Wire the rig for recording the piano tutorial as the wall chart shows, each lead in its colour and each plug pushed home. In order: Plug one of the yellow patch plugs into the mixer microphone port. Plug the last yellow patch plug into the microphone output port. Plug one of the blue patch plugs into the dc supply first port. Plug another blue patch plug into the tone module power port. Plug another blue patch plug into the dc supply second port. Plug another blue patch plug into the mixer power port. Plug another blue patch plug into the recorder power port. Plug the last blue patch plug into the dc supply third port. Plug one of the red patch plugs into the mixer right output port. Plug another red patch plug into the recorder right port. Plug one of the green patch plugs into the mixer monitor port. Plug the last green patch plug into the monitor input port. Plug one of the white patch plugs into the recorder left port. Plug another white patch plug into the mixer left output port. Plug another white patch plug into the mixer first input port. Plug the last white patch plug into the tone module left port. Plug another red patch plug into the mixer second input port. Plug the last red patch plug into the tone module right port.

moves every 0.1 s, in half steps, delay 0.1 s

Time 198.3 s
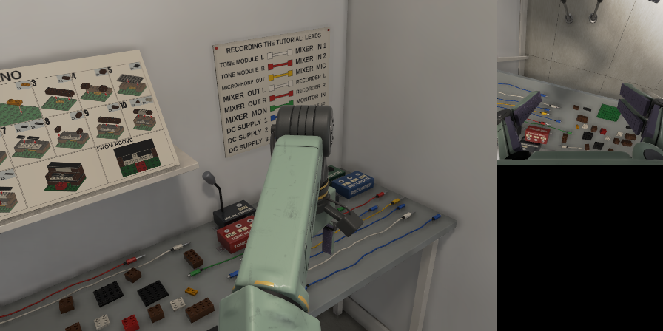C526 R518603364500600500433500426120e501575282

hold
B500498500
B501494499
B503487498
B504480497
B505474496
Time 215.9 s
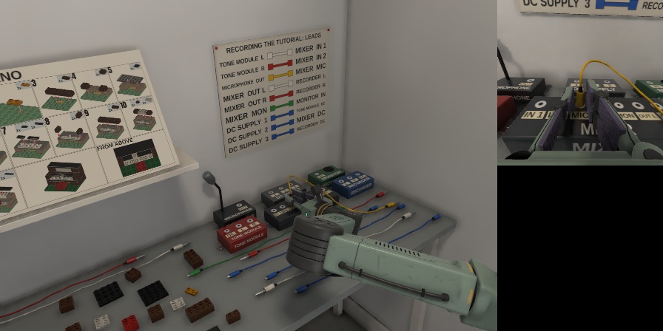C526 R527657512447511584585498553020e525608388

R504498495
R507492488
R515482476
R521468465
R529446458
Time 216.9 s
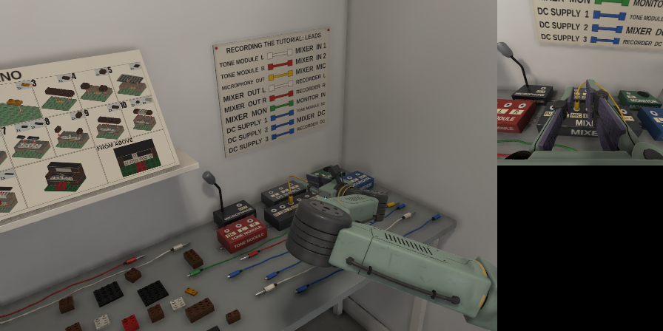C526 R539635498445517582582494557020e525594378

R579468514488470451500e522522581
R588484522485464444500e536528606
R589496525482462440500e550516612
R594504524483462438500e559502603
R590510523485466444500e560504590
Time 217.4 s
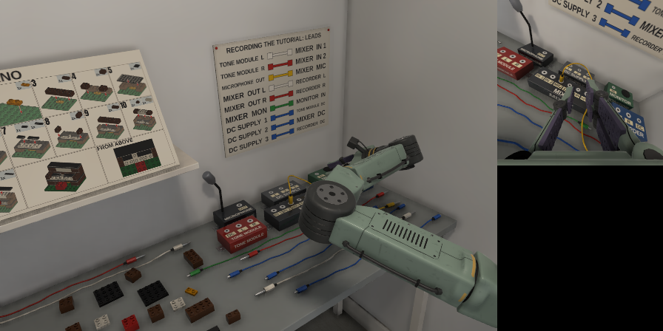C526 R560629502441555559552470580020e532597398

R587516521484466445500
R585526520485466444500e554516568
R586532523485466442500e553510559
R586536523484464441500e551522554
R585542520484464441500e544542549
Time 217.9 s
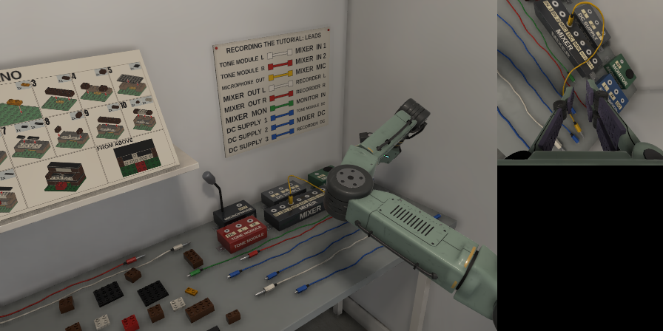C526 R584635508464587533507468594020e547599419

R583548520484464439500e537552542
R578552520485464442500
R568558518487468449500
R555560514489476459500
R537560509493484471500
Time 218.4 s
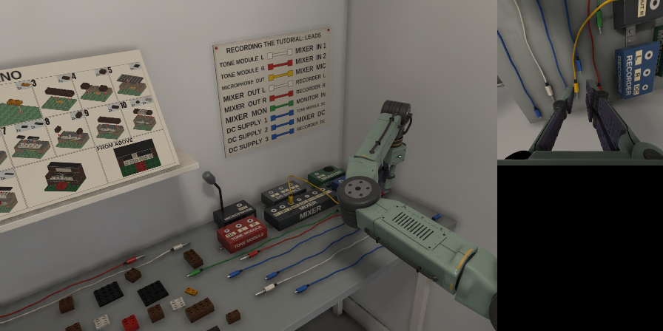C526 R604649513505599513465489593020e557613429

R520556504496490483500
R508542501
R503526499
R501512498503500499500
hold
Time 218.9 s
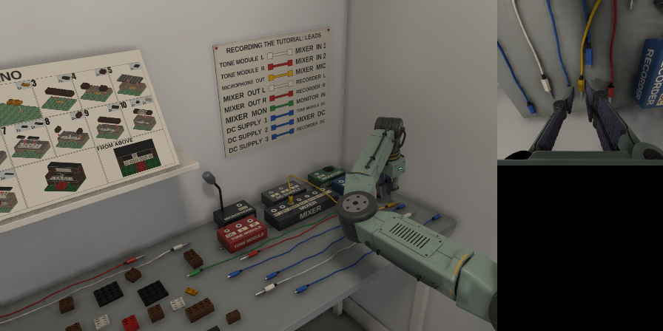C526 R608660513515598511458496591020e558623430

R499500502500500500500
hold
R500500500
hold
hold
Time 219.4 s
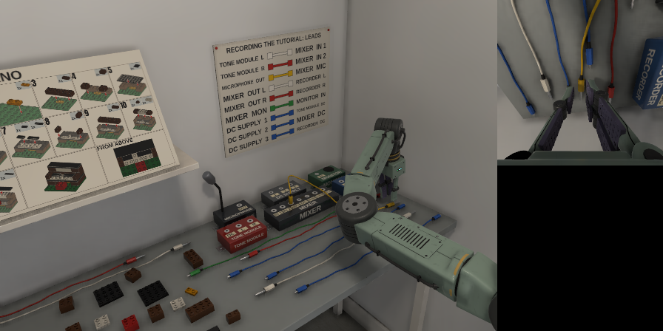C526 R608660513515598511458496591020e557624430

hold
hold
R499512502502500501500
R497524503
R494538504502502501500e493512495
R497544503502502501500
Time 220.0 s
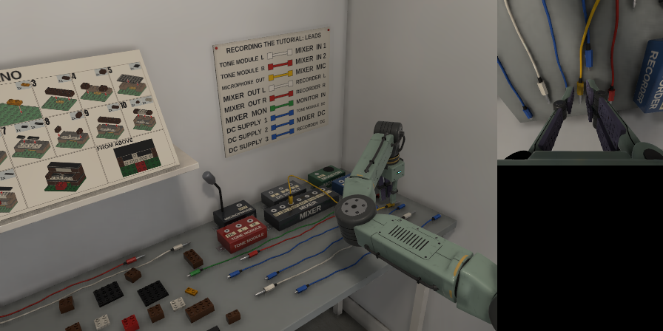C526 R608663514515598512458495591020e557625429

R499536502
R500520500502500501487
hold
R500502500500500500500
hold
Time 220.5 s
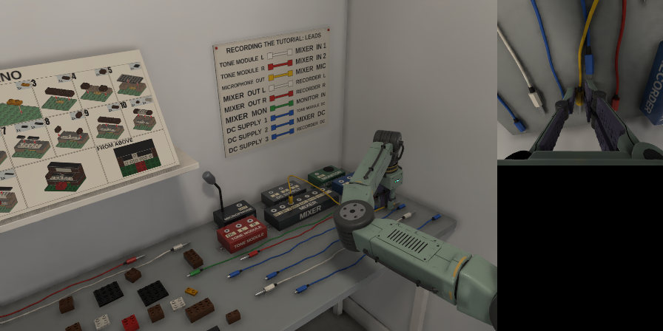C526 R607670514514598514459493591014e556628428

hold
hold
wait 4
R500500500
R500496500
R500486500
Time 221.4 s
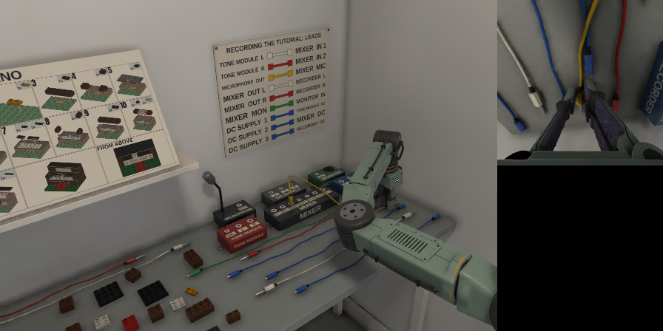C526 R607670514514598513459494591013e556628428

R500464500
R498442499
R491420501503500503500
R480410500508502508500e496446498
R454412500515504515500e478440484
